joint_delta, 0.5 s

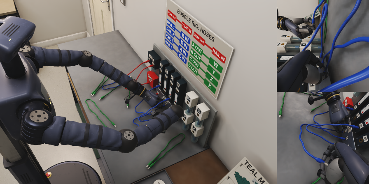R joints 69 26 -78 46 97 -71 -52, 623 -202 68, -23 -19 -95, 33 91 -26, 0, tips 19 36 106, 19 55 108, 6 45 63, -10 43 56, -22 41 51. L joints 67 11 -105 48 16 8 12, 715 -25 41, 73 -12 -67, 0 98 -18, 0, tips 17 -38 125, 16 -56 126, 6 -44 70, -10 -41 62, -22 -39 56. Torso joints 790. Base. Camera 170 -858 1157, 30 64 -71, 90 -43 0

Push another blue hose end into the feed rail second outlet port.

R500493501486502498492500t502514493i502486491m500500500r500500499l500500500 L504485487465503518511500t499491498i501508497m500500500r500500499l500500500 B500500500
